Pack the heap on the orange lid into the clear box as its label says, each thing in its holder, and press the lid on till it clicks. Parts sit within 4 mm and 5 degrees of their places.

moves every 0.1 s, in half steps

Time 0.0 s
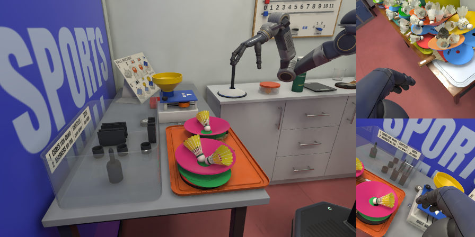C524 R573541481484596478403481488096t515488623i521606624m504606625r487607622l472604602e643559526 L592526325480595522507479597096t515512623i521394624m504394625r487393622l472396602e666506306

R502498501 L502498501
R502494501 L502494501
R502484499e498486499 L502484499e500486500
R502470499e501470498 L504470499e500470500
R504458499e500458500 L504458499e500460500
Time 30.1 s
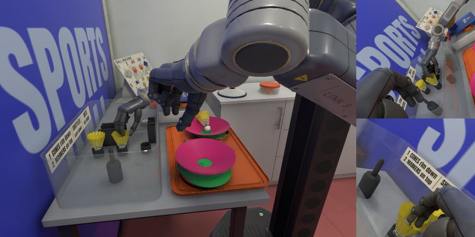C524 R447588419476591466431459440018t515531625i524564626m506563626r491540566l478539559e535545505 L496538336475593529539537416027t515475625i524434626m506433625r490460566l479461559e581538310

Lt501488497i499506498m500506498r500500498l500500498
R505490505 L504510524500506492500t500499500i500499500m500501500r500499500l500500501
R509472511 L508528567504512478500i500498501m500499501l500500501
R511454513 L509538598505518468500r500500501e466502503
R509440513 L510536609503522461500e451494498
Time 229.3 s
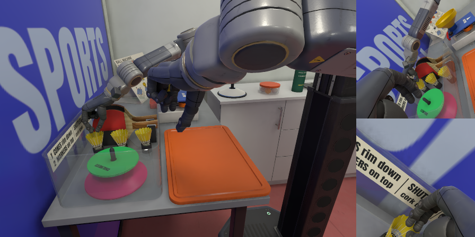C524 R420582414483599498402483490003t515538624i524556625m506556625r490540566l478539559e511514469 L496538337476593528539536415041t515481624i524425625m506425625r490459566l478461560e590514297

R498524499
R504516499
R507506496
R511500491
R511498491
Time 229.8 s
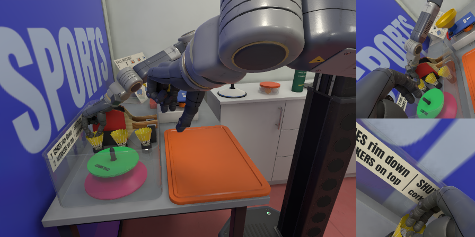C524 R421586412483599498402483490003t515538624i524556625m506556625r490540566l478539559e512516466 L496538337476593528539536415041t515481624i524425625m506425625r490459566l478461560e590514297

R511498491
R509498492
R508498494
R506498500
hold
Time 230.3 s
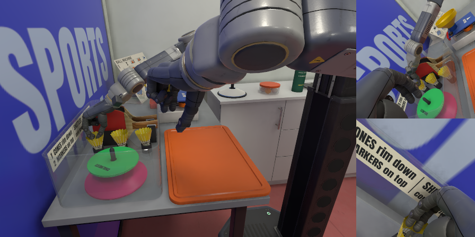C524 R422586409483599498402483490003t515538624i524556625m506556625r490540566l478539559e512516465 L496538337476593528539536415041t515481624i524425625m506425625r490459566l478461560e590514297

R501496511
R501492513
R501482511
R505470505e491482510
R509462507
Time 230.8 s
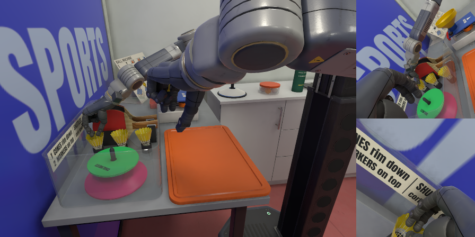C524 R422582411483599498402483490003t515538624i524556625m506556625r490540566l478539559e511514468 L495538337476593528539536415041t515481624i524425625m506425625r490459566l478461560e590514297

R511460505
R509474505
hold
hold
hold
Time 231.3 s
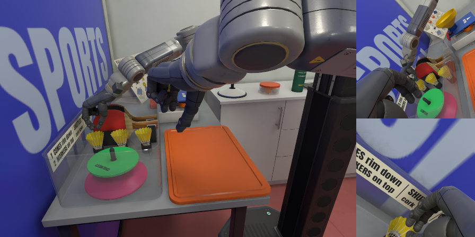C524 R423577411483599498402483490003t515538624i524556625m506556625r490540566l478539559e511512472 L495538337476593528539536415041t515481624i524425625m506425625r490459566l478461560e590514297

R514472510502498499500 L486514548497502503500t500495500i500505500m500505500
R528446525504494495500 L471528594496504505500e460516507
R541442547508488488500 L466532611493508509500i500505500m500505500e451518511
R554452567511478482500 L468532612490510514500t500496500i500505500m500504500e448516514
R563458576512466479500 L469534610486512521500m500503500e446514516
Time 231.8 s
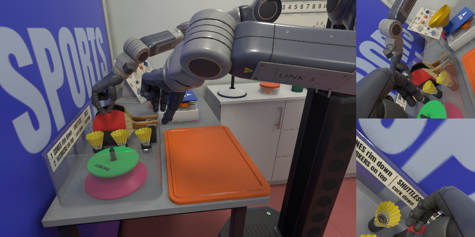C524 R433565423492600504403493477004t515538624i524556625m506556625r490540566l478539559e511507487 L487546361470592524531533411028t515475624i524433625m506432625r490459566l478461560e581517299

R567464579510458474500 L470536606482514526500t500496499m500503499l501500499e441512518
R565464579505452474500 L470538606480518527500t501487497i499506499m500507498r500500498l501499498e433508522
R561466576498448477500 L470540606478518527500t500497500i499502500m500502500r500501500l501500500e423500528
R560468573490446483500 L466542605480512513500t501492498i499505499m500504499r500500498l500500499e408488536
R558468573484446489500 L464544602485504496500t499506502i500497501m500496501r500500501l500500501e394480549
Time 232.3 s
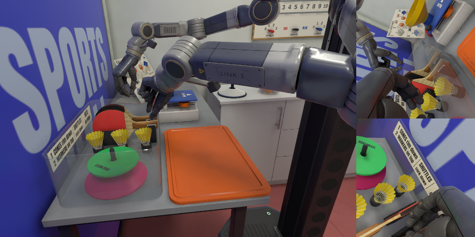C524 R451556443509600504425509435004t515538624i524556625m506556625r490540566l478539559e520504511 L477557390457590512513519403013t516466623i523438625m506438624r490460565l479461559e561517306

R560468575478448496500 L464544590495492474500e397482560
R561466576473450501500 L464544575504482457500e407492571
R567462579470454510500 L465548563508480450500e422504577
R570460582469458520500 L471552552512482451500e440516579
R571460585471466527500 L481560538509488469500e465526563
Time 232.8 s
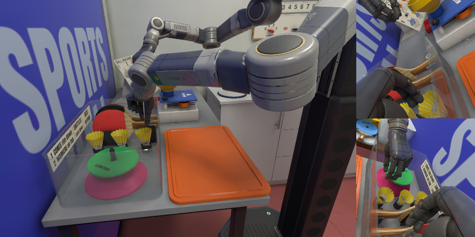C524 R467546465500598482460484410004t515538624i524556625m506556625r490540566l478539559e541515529 L468572409494599513534515407023t515472625i523434626m506433625r490460566l479461560e537516325

R573460585475474530500 L491562524504494487500
R574458584480480532500 L499538512
R568460576486486527500 L501510502
R543476546493492517500 L501500496
hold
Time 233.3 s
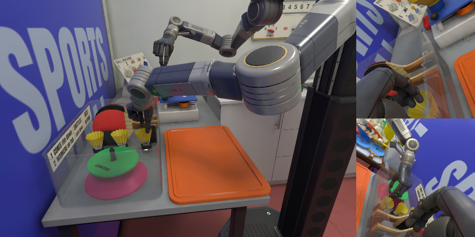C524 R482537483481593468478464409004t515538624i524556625m506556625r490540566l478539559e564525535 L468579411497599514535514408023t515472625i523434626m506433625r490460566l479461560e535521331

R501500498
hold
hold
hold
L505496497
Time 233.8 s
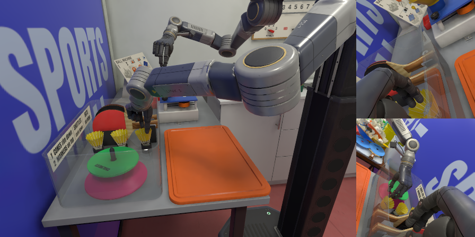C524 R481537482482593468478464409004t515538624i524556625m506556625r490540566l478539559e564525535 L467579411497599514535514408023t515472625i523434626m506433625r490460566l479461560e535521331

R505498497 L505494497
hold
hold
R502498499
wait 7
L501500496
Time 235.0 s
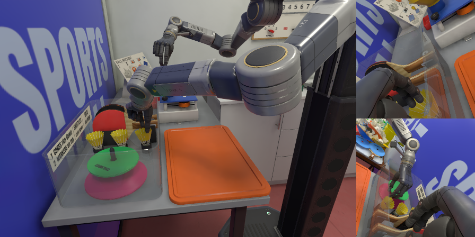C524 R482537482482593468478464409004t515538624i524556625m506556625r490540566l478539559e564525535 L467579411497599514535514408023t515472625i523434626m506433625r490460566l479461560e535521331

hold
L502500499
hold
hold
L502514499
L502528501
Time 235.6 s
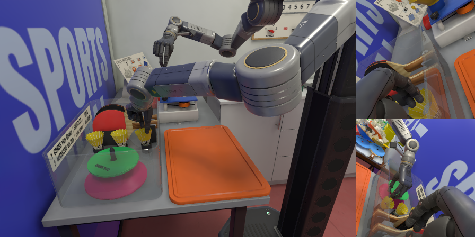C524 R482537482482593468478464409004t515538624i524556625m506556625r490540566l478539559e564525535 L467580411497599514535514408023t515472625i523434626m506433625r490460566l479461560e535521331

L499532502
L500530500
L503524497500498500500
L507516491
L510508488
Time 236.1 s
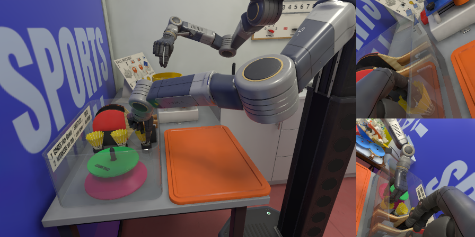C524 R482537482482593468478464409004t515538624i524556625m506556625r490540566l478539559e564525535 L467588411497599514536514408023t515472625i523434626m506433625r490460566l479461560e537526333

L510500488
L507498490e502496492
Re497492503 L507498490e502496494
L505498491e504498495
L506498493
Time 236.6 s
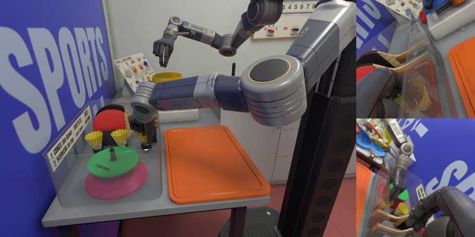C524 R482537482482593468478464409004t515538624i524556625m506556625r490540566l478539559e564525535 L469588408497599514536514408023t515472625i523434626m506433625r490460566l479461560e538526331

L505498495
L503498497
L498500506
L494498513
L495498509
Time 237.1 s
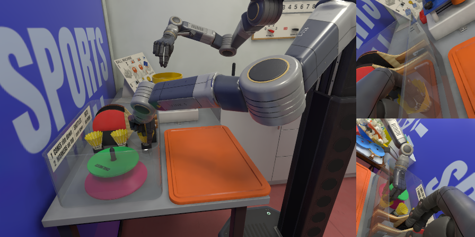C524 R482537482482593468478464409004t515538624i524556625m506556625r490540566l478539559e564525535 L468588409497599514536514408023t515472625i523434626m506433625r490460566l479461560e537525332

hold
hold
hold
R467518472507496496500t500492500i500509500m500508500 L503476497
R431536445515494492500 L504452495
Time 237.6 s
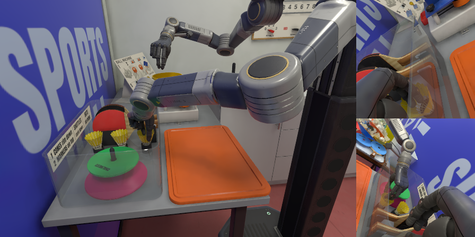C524 R477540479485594471479468408012t515534624i524560625m506560625r490540566l478539559e560524535 L468584410497599514536514408023t515472625i523434626m506433625r490460566l479461560e537525332

R415542434521490491500e390462471 L500436494e493466481
R413542433525488493500e385452459 L500422492502500499500e494462477
R417538433525484499500e389456443 L509412477513498498500e510474465
R422532432524480509500e399464432 L515408456524494496500e532492453
R424526430522478525500e420476431 L521412433533490495500e555514447
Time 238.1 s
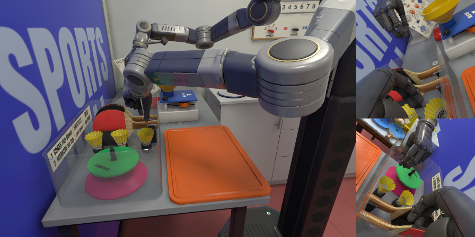C524 R453552461487599490494489401020t515530624i524565625m506564625r490540566l478539559e531513522 L469562403498597526540525412023t515472625i523434626m506433625r490460566l479461560e540518322

R424522430518476538500e442488435 L524422415537488494500e569528449
R428520433515480544500e456500442 L527432406539488495500e575532455
R434526441511484543500e469510449 L530438402534488497500e575530463
R455542462505490526500e481518457 L535446400523490500500e574522467
R476552481501496511500e489522466 L541456399513492504500e571510468
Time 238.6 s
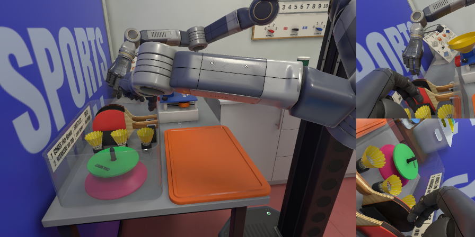C524 R435561447460591496510500401020t515530624i524565625m506564625r490540566l478539559e520514507 L477544377495585553549548427023t515472625i523434626m506433625r490460566l479461560e562525309

R491536493 L546466399499496510500e568496467
L550474400485498515500e565488469
L552480398476500518500e562482472
L554486399472504519500e561480476
R502498501 L554490399472504517500e558478479
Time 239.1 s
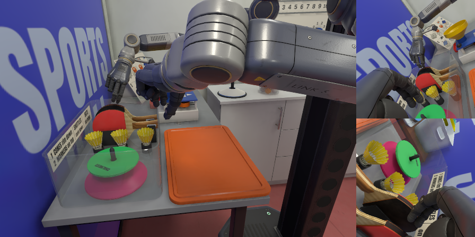C524 R435564446459591496510500401020t515530624i524565625m506564625r490540566l478539559e520515505 L491538348480591538542542420023t515472625i523434626m506433625r490460566l479461560e582522301

L549494408473504515500e550482485
L531498444e529488492
L511498484495502503500e505494497
hold
hold
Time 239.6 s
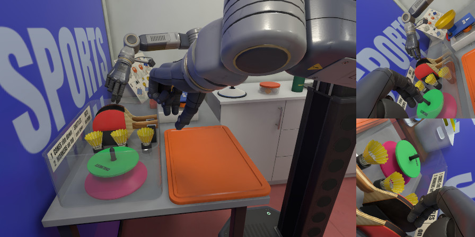C524 R434564446459591496510500401020t515530624i524565625m506564625r490540566l478539559e520515505 L496538337475593529538537415023t515472625i523434626m506433625r490460566l479461560e590520299

L501500502
hold
hold
R501498502
hold
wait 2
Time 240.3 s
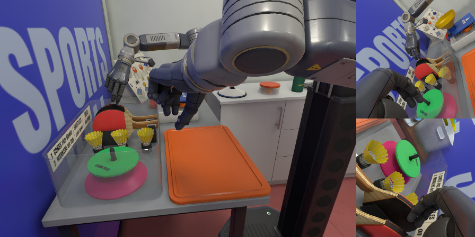C524 R434563446459591496510500401020t515530624i524565625m506564625r490540566l478539559e520515505 L496538337476593529538537415023t515472625i523434626m506433625r490460566l479461560e589520299

R503512503
R503526503499502502500
R501532502
R501530504
R501528502
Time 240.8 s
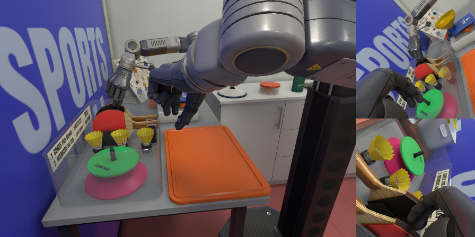C524 R434570447458591496509500400020t515530624i524565625m506564625r490540566l478539559e521519503 L496538337476593529539537415023t515472625i523434626m506433625r490460566l479461560e589520299

R502522501
R504512501
hold
hold
hold
Rt500504501i500496501m500495500
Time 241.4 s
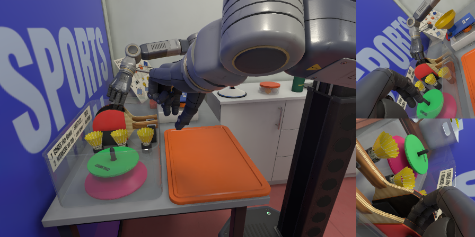C524 R434573447458591496509500400020t515530624i524565625m506564625r490540566l478539559e521520503 L496538337476593529538537415023t515472625i523434626m506433625r490460566l479461560e589520299

R501500502
Rt500505500i500494500m500494500
Rt500506500i500493500m500494500
Rt500501499i500493499m500499499
Rt501505499i499497499m500498499
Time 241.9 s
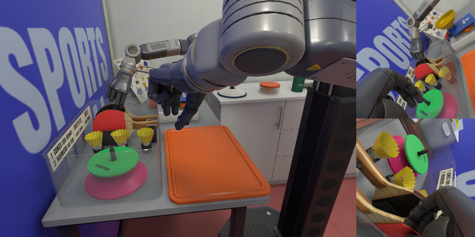C524 R434573447458591496509500400010t515532625i524557626m507558626r490540566l478539559e521520502 L496538337476593529538537415023t515472625i523434626m506433625r490460566l479461560e589520299

Rt501513496i499496498m499495498r500500498l501500499
Rt502520494i498493497m499492497r500500497l501500497
Rt502521492i498491496m499490495r500500497
R503498503i498489496r500500497l501500497
R503496503r500500497
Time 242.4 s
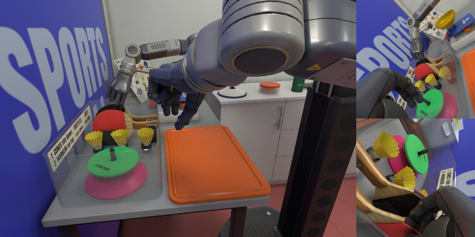C524 R434574447458591496509500400008t515535624i524558626m506558625r490540563l479539556e521520503 L496538337476593529539537415023t515472625i523434626m506433625r490460566l479461560e589520299

R501494502t502520493r500500497l500500498
hold
R498494499i498490496r500500497l500500498
R496496499
R496498501r500501498l500501498
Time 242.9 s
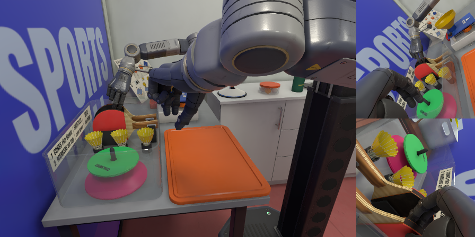C524 R433573447458591496510500400008t515534625i524557626m506557625r491540558l479539553e520520502 L496538337476593529539537415023t515472625i523434626m506433625r490460566l479461560e590520299

R498500501
R500498500
R502496501r499501499l500501499
hold
hold
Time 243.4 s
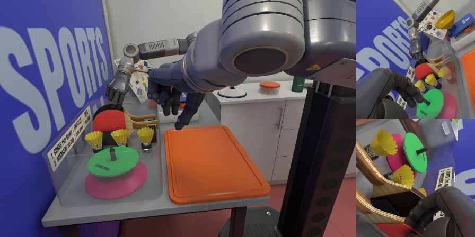C524 R432573447458591496510500400008t515534625i524557625m506557625r490541557l478541551e520520501 L496538337476593529539537415023t515472625i523434626m506433625r490460566l479461560e590520299

Rt501511497i499495498m500495498
Rt500501500i500499500m500499500r501500500
Rt500499500i500502500m500502500
Rt500498500i500503500m500503500
Rt500497499i500504499m500504499
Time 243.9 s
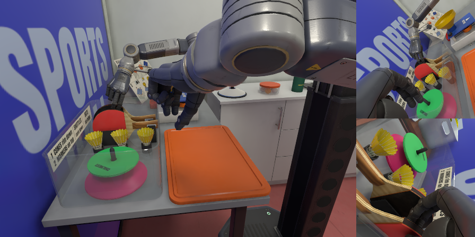C524 R432573447458591496509500400014t515532625i525560626m506560626r491541557l478541551e520520501 L496538337476593529538537415023t515472625i523434626m506433625r490460566l479461560e590520299

Rt500496500i500505500m500504500r499499502l500499502
R502500501t500498500m500503500l501497503
Ri499502500r500499506l500499505
Rr500500504l500500503
R504498501r500500503l501499503
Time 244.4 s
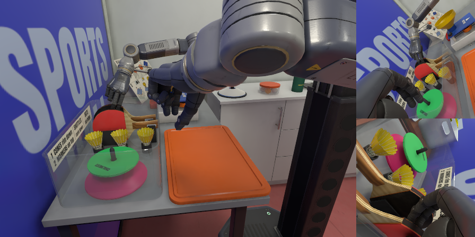C524 R432573447458591496510500400020t515529625i524564625m506564625r490540562l478539556e520519501 L496538337476593529539537415023t515472625i523434626m506433625r490460566l479461560e589520299

R508488500t500501500r500500502l500500502
R516470501r500500502l500500502
R520454497r500500502e504482524
R517448490r500500502l501500502
R514462465
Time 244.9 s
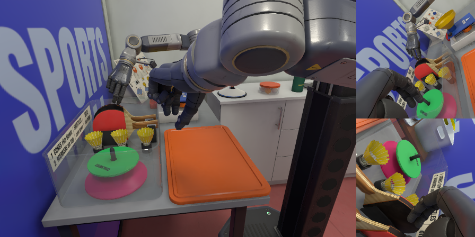C524 R436563445458590496509500400019t515530625i524564625m506564625r490540565l479539559e521517506 L496538337476593529538537415023t515472625i523434626m506433625r490460566l479461560e589520299

R512488429
R508504427
R506504464
R504500495
hold
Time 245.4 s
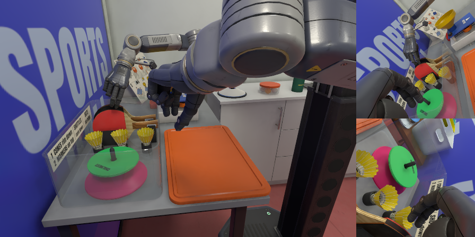C524 R437564433458591496509500400019t515530625i524564625m506564625r490540566l479539560e519517501 L496538337476593529539537415023t515472625i523434626m506433625r490460566l479461560e589520299

hold
hold
hold
R500500500
hold
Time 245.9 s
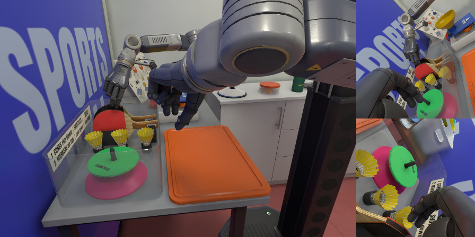C524 R437564433458591496509500400019t515530625i524564625m506564625r490540566l479539560e519517501 L496538337476593529539537415023t515472625i523434626m506433625r490460566l479461560e589520299

hold
hold
R503518503
R503538503e500510492
R503544503502498501500
R503538503
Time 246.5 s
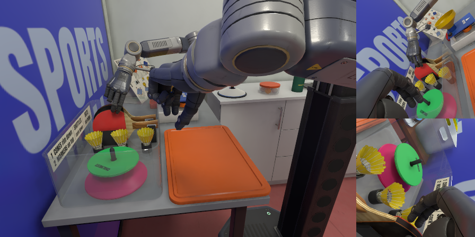C524 R437570434458591496510500401019t515530625i524564625m506564625r490540566l479539560e519519500 L496538337476593529538537415023t515472625i523434626m506433625r490460566l479461560e589520299

R504522501500500500500
hold
hold
hold
Rt500506500i500496500m500495500
hold
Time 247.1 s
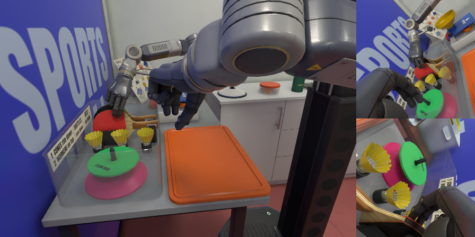C524 R437573433458591496510501401014t515533625i524562625m506561626r490540566l479539560e519520499 L496538337476593529538537415023t515472625i523434626m506433625r490460566l479461560e589520299

Rt500506500i500496500m500495500
Rt500501499i500495500m500499499
Rt500501499i500495500
Rt501509497i499498499m500496498l500500499
Rt502517495i499496498m500492498r500500497l500500498
Rt502522493i498493497m499490497l500500497
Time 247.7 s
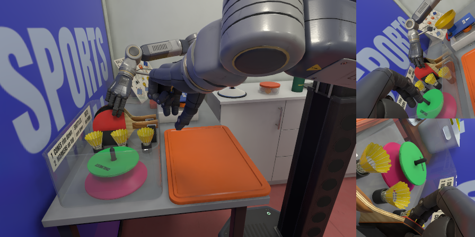C524 R437573433458591496510501401009t515535624i524560625m507559625r490540565l479539559e519520499 L496538337476593529539537415023t515472625i523434626m506433625r490460566l479461560e589520299

Rt502520493i499492497m499490496r500500497l501500497
Ri499491497m499490495r500500497
Rr500500497l501501498
R502496501r500500497l500500498
R498494501
